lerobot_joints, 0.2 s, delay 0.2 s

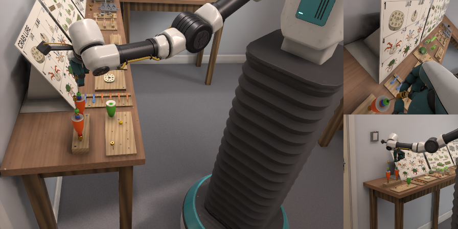R joints 54 11 38 -30 -99 97, 562 -452 181, 0 0 -100, -34 -94 0, 3, tips 18 34 106, 18 59 108, 7 44 74, -10 40 66, -21 39 60. Torso joints 449. Base. Camera 949 247 691, -61 -49 -62, -68 72 10
{"j1.pos": 54.3, "j2.pos": 11.3, "j3.pos": 38.0, "j4.pos": -30.3, "j5.pos": -98.8, "j6.pos": 97.3, "grip.pos": 3, "thumb_x.pos": 17.9, "thumb_y.pos": 33.7, "thumb_z.pos": 106.2, "index_x.pos": 18.3, "index_y.pos": 59.2, "index_z.pos": 107.7, "middle_x.pos": 6.5, "middle_y.pos": 43.7, "middle_z.pos": 74.3, "ring_x.pos": -9.9, "ring_y.pos": 40.0, "ring_z.pos": 65.7, "little_x.pos": -21.1, "little_y.pos": 39.2, "little_z.pos": 59.8, "t1.pos": 449.2, "forward.pos": 0.0, "left.pos": 0.0, "turn_left.pos": 0.0}

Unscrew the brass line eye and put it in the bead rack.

{"j1.pos": 49.7, "j2.pos": 11.9, "j3.pos": 46.5, "j4.pos": -29.7, "j5.pos": -97.3, "j6.pos": 88.5, "grip.pos": 0, "thumb_x.pos": 17.9, "thumb_y.pos": 35.7, "thumb_z.pos": 104.5, "index_x.pos": 18.9, "index_y.pos": 54.7, "index_z.pos": 106.1, "middle_x.pos": 6.5, "middle_y.pos": 43.7, "middle_z.pos": 73.3, "ring_x.pos": -9.9, "ring_y.pos": 40.0, "ring_z.pos": 64.7, "little_x.pos": -21.6, "little_y.pos": 39.1, "little_z.pos": 59.2, "t1.pos": 449.2, "forward.pos": 0.2, "left.pos": 0.1, "turn_left.pos": 0.0}
